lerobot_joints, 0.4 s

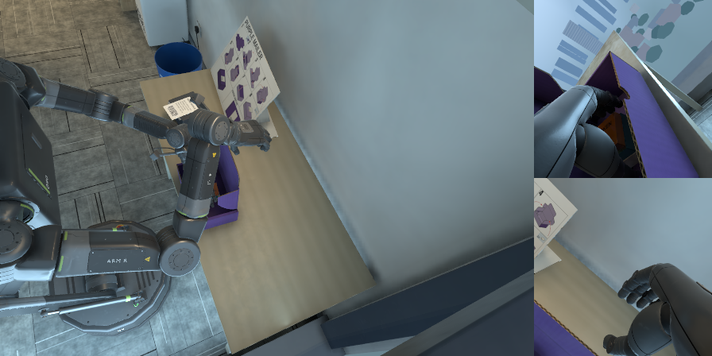R joints 65 13 -36 95 30 -99 32, 569 -65 1106, 12 5 -99, 97 19 13, 52, tips 15 14 125, 21 80 125, 4 80 125, -13 81 122, -27 83 109. L joints 36 21 -51 89 70 -56 -58, 438 -25 805, 21 -20 -96, 6 98 -19, 96, tips 15 12 123, 21 -105 124, 3 -105 125, -13 -106 122, -28 -104 103. Torso joints 323. Base. Camera 316 -550 1862, 30 42 -86, 92 -37 14
{"right_j1.pos": 65.4, "right_j2.pos": 12.7, "right_j3.pos": -35.8, "right_j4.pos": 95.1, "right_j5.pos": 29.6, "right_j6.pos": -98.8, "right_j7.pos": 31.8, "right_grip.pos": 54, "right_thumb_x.pos": 15.0, "right_thumb_y.pos": 13.8, "right_thumb_z.pos": 124.8, "right_index_x.pos": 21.1, "right_index_y.pos": 80.3, "right_index_z.pos": 125.3, "right_middle_x.pos": 4.1, "right_middle_y.pos": 80.3, "right_middle_z.pos": 125.1, "right_ring_x.pos": -12.7, "right_ring_y.pos": 81.0, "right_ring_z.pos": 121.6, "right_little_x.pos": -27.2, "right_little_y.pos": 82.6, "right_little_z.pos": 109.4, "left_j1.pos": 35.8, "left_j2.pos": 21.2, "left_j3.pos": -51.1, "left_j4.pos": 89.3, "left_j5.pos": 69.9, "left_j6.pos": -56.4, "left_j7.pos": -58.0, "left_grip.pos": 100, "left_thumb_x.pos": 14.9, "left_thumb_y.pos": 12.2, "left_thumb_z.pos": 123.0, "left_index_x.pos": 21.0, "left_index_y.pos": -104.7, "left_index_z.pos": 124.5, "left_middle_x.pos": 3.5, "left_middle_y.pos": -105.1, "left_middle_z.pos": 125.2, "left_ring_x.pos": -12.9, "left_ring_y.pos": -105.7, "left_ring_z.pos": 121.6, "left_little_x.pos": -27.9, "left_little_y.pos": -103.7, "left_little_z.pos": 102.6, "t1.pos": 322.9, "forward.pos": 0.0, "left.pos": 0.0, "turn_left.pos": 0.0}

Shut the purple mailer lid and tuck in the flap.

{"right_j1.pos": 67.2, "right_j2.pos": 12.2, "right_j3.pos": -39.3, "right_j4.pos": 93.4, "right_j5.pos": 29.2, "right_j6.pos": -97.4, "right_j7.pos": 33.1, "right_grip.pos": 53, "right_thumb_x.pos": 15.1, "right_thumb_y.pos": 13.6, "right_thumb_z.pos": 124.9, "right_index_x.pos": 21.0, "right_index_y.pos": 80.6, "right_index_z.pos": 125.3, "right_middle_x.pos": 4.1, "right_middle_y.pos": 80.5, "right_middle_z.pos": 125.1, "right_ring_x.pos": -12.7, "right_ring_y.pos": 81.2, "right_ring_z.pos": 121.6, "right_little_x.pos": -27.2, "right_little_y.pos": 82.1, "right_little_z.pos": 109.4, "left_j1.pos": 34.2, "left_j2.pos": 21.1, "left_j3.pos": -50.2, "left_j4.pos": 86.3, "left_j5.pos": 74.5, "left_j6.pos": -54.6, "left_j7.pos": -64.2, "left_grip.pos": 90, "left_thumb_x.pos": 17.3, "left_thumb_y.pos": 1.0, "left_thumb_z.pos": 125.9, "left_index_x.pos": 21.0, "left_index_y.pos": -104.9, "left_index_z.pos": 124.4, "left_middle_x.pos": 3.5, "left_middle_y.pos": -105.3, "left_middle_z.pos": 125.2, "left_ring_x.pos": -12.8, "left_ring_y.pos": -105.0, "left_ring_z.pos": 122.1, "left_little_x.pos": -28.3, "left_little_y.pos": -103.6, "left_little_z.pos": 102.4, "t1.pos": 321.8, "forward.pos": 0.0, "left.pos": 0.1, "turn_left.pos": 0.0}
